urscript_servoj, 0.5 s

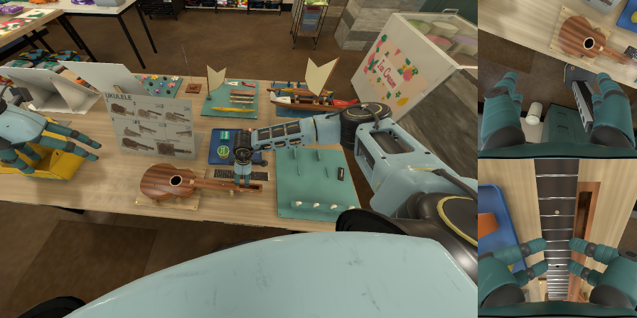R joints 72 34 -106 100 -110 69 91, 409 -112 875, -2 0 -100, -94 33 1, 26, tips 19 -21 109, 19 22 109, -19 22 109, -19 -21 109. L joints 106 73 -90 110 -80 103 -52, 423 331 1183, 0 0 -100, 0 -100 0, 112, tips 19 66 131, 19 -66 131, -19 -66 131, -19 66 131. Torso joints 811. Base. Head -15 58. Camera 121 -17 1497, 51 -14 -85, -26 -97 0
servoj([1.2579, 0.5987, -1.8419, 1.7486, -1.9156, 1.1988, 1.5872]) # right
rq_move(196) # right
set_thumb([0.019, -0.021, 0.109]) # right
set_index([0.019, 0.022, 0.109]) # right
set_middle([-0.019, 0.022, 0.109]) # right
set_ring([-0.019, -0.021, 0.109]) # right
servoj([1.8556, 1.2795, -1.5646, 1.9278, -1.3963, 1.8033, -0.9021]) # left
rq_move(0) # left
set_thumb([0.019, 0.066, 0.131]) # left
set_index([0.019, -0.066, 0.131]) # left
set_middle([-0.019, -0.066, 0.131]) # left
set_ring([-0.019, 0.066, 0.131]) # left
set_torso([0.811])
set_base([0.000, 0.000, 0.0000])
set_head([-0.2608, 1.0111])

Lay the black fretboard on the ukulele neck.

servoj([1.2332, 0.2546, -1.7850, 1.3982, -1.8468, 1.2297, 1.5769]) # right
rq_move(229) # right
set_thumb([0.019, -0.018, 0.107]) # right
set_index([0.019, 0.017, 0.106]) # right
set_middle([-0.019, 0.018, 0.107]) # right
set_ring([-0.019, -0.017, 0.106]) # right
servoj([1.8553, 1.2798, -1.5645, 1.9298, -1.3951, 1.8023, -0.9002]) # left
set_base([0.000, 0.000, 0.0001])
set_head([-0.2588, 1.0095])
